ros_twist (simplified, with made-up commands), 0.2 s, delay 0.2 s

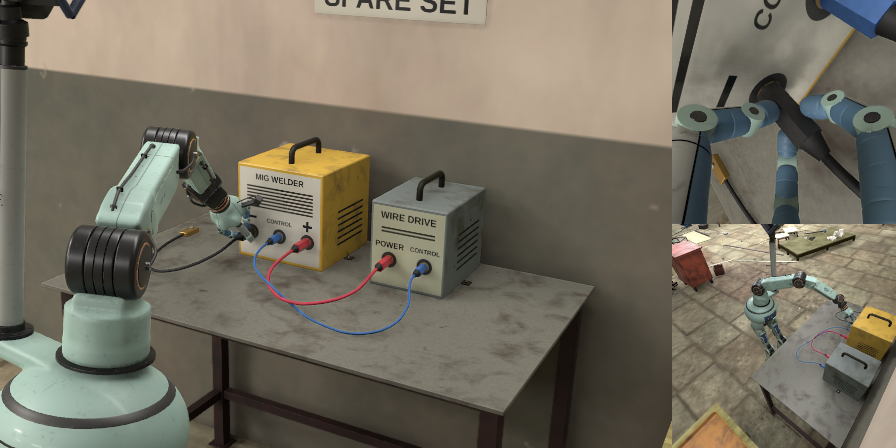R 725 379 84, 71 10 -70, -69 -9 -72, 21, tips 0 -13 141, 18 13 145, -16 13 145. Camera -904 -1107 840, 77 56 -32, 59 -80 2

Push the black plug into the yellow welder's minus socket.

twist: {linear: {x: -0.033, y: -0.006, z: 0.004}, angular: {x: 0.00, y: 0.00, z: 0.00}}
gripper: {position: 0.005}
thumb: {thumb_x: 0.000, thumb_y: 0.000, thumb_z: 0.000}
index: {index_x: 0.000, index_y: 0.000, index_z: 0.000}
middle: {middle_x: 0.000, middle_y: 0.000, middle_z: 0.000}
